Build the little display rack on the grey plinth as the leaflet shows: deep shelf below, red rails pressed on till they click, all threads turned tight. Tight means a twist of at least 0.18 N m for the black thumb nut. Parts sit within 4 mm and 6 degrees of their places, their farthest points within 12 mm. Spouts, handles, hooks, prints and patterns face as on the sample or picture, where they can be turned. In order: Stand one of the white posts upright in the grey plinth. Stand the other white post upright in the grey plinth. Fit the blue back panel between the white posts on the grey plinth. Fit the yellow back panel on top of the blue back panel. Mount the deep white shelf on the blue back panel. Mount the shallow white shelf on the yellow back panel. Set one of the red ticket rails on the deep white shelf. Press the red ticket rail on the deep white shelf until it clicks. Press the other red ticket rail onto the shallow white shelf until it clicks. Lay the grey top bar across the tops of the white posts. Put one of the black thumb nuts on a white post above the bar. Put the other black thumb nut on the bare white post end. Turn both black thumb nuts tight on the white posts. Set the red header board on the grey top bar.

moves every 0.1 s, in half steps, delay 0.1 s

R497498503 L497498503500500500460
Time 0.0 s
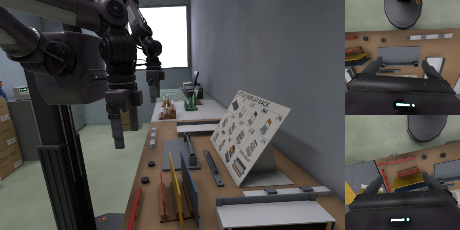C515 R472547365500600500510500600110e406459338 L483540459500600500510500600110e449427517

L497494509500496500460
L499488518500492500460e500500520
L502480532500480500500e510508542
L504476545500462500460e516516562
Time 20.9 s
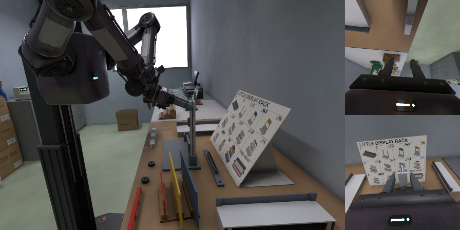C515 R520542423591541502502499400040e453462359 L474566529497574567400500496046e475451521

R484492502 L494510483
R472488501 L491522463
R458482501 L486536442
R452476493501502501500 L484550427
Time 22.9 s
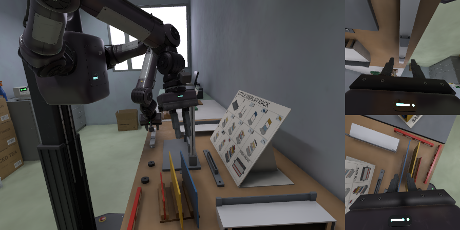C515 R509555378511596474407500462022e447459356 L471590504497574567400500496046e482476496

R505560477527540506500
R504554487518528504500
R501540496508512500500
R497522503
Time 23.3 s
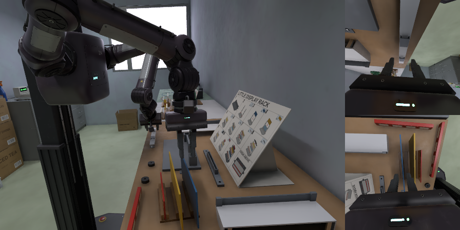C515 R511568373501599490401500488022e448469352 L471590504497574567400500496046e482476496

R496508504500500500500
hold
hold
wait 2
L499506501
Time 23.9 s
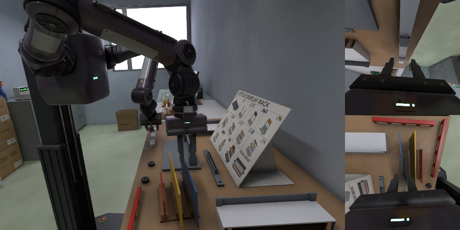C515 R511570373501600490401500488022e448470351 L471590504497574567400500496046e482476496

L499512501
L499522501
L497532500
L499536501
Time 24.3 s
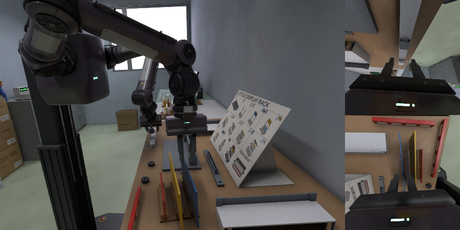C515 R511570373501600490401500488022e448470351 L471593504497574567400500496046e482479495

L499536501e503538494
L497528500e503536500
L497516503e503526506
Le503514508
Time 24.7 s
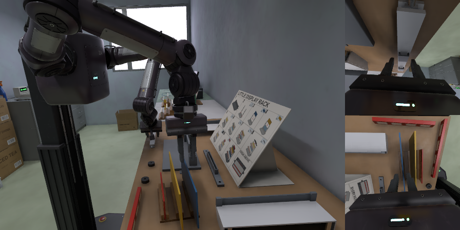C515 R511570373501600490401500488022e448470351 L471601503497574567400500496046e483486494

L499500501
L499500501
L499500501501500499460
L499500501501500499460
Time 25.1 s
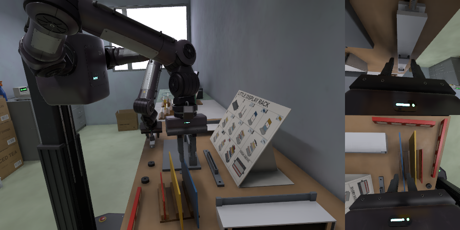C515 R511570373501600490401500488022e448470351 L471602504497574567400500496046e484488495

L499498501500500500460
hold
L497500503500500500461
hold
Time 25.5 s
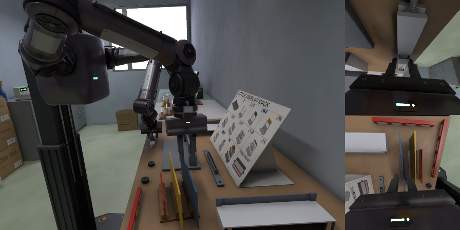C515 R511570373501600490401500488022e448470351 L471602503497574567400500496032e483488494

hold
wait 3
L497492503
L497478503497500500500
L497450500493494499500
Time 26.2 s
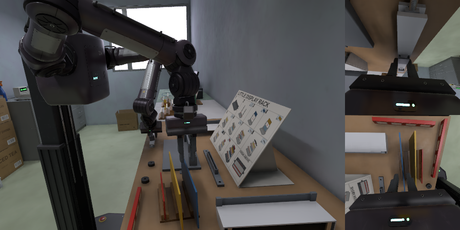C515 R511570373501600490401500488022e448470351 L471601503497574567400500496024e483487495

L496426496487486499500
L494422489476474496500
L492428482464462494500
L495432476460458490500
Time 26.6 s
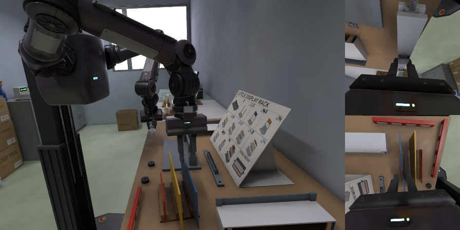C515 R511570373501600490401500488022e448470351 L471586501490584554402501481024e484474508

L499434472460460487500
L505436466463460484500
L512436462464458483500
L522438463466460478500e456478587
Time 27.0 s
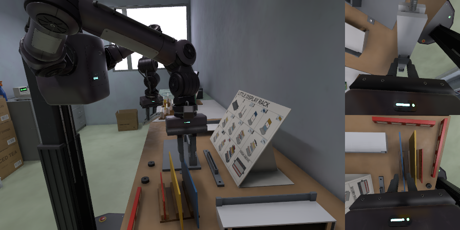C515 R511570373501600490401500488022e448470351 L471573495487596526411501454024e478462537

L530440465468460475500e455482576
L539442468470460474500e458492565
L547444471471460470500e462498555
L555446475474460467500e468498539
